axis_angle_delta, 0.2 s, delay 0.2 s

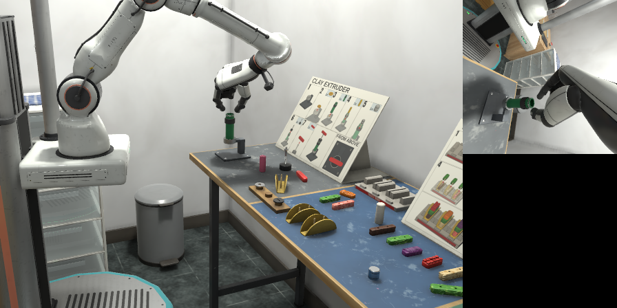R 535 165 182, 6 55 -83, -98 21 7, 15, tips 22 41 176, 22 93 178, 9 62 97, -14 57 87, -31 57 78. Base. Camera 278 -1434 549, 15 94 -32, 99 -16 1

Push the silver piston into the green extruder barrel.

position: 0.3 -1.0 3.8; rotation: -0.26 -0.82 0.51 2.9; gripper: 2.6; thumb: -0.1 -0.8 0.1; index: 0.0 0.7 0.0; middle: -0.1 0.0 0.8; ring: 0.0 0.0 0.4; little: 0.1 -0.1 0.5
base: 0.0 0.0 0.0
